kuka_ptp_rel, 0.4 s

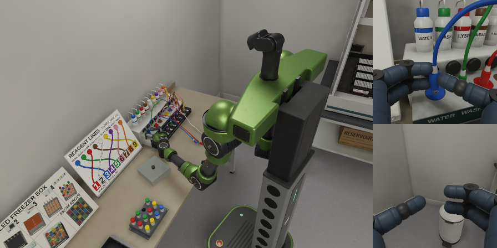R joints 75 -16 106 83 -58 3, 329 -638 930, 53 -84 -6, -84 -54 8, 22, tips 0 -20 130, 12 19 131, -12 19 131. L joints -9 13 72 86 -33 -2, 757 73 916, 100 -3 -5, -3 -99 -10, 5, tips 0 11 126, 12 -11 130, -12 -11 131. Torso joints 616. Base. Camera -358 844 2121, 53 -53 -67, -75 -66 -7

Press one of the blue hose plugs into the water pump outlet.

R: GRIP(22.4)
L: PTP_REL {A1 0.18, A2 1.86, A3 -4.07, A4 3.40, A5 -0.10, A6 -4.07}
L: GRIP(0.0)
